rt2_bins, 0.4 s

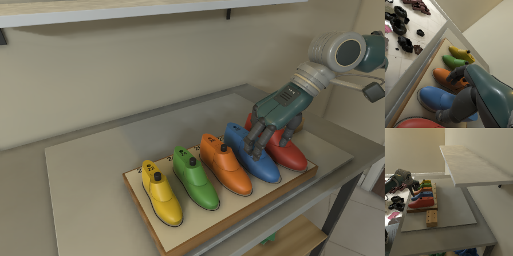R 360 -172 915, 15 -4 -99, 24 97 0, 68, tips 15 5 125, 24 88 126, 6 88 125, -10 40 66, -21 39 60. Base. Camera 167 221 1226, 63 -56 -54, -67 -74 -1

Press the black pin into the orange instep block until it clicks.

0 127 126 118 128 125 136 76 128 128 128 128 128 128 128 128 128 128 128 128 128 128 128 128 128 128
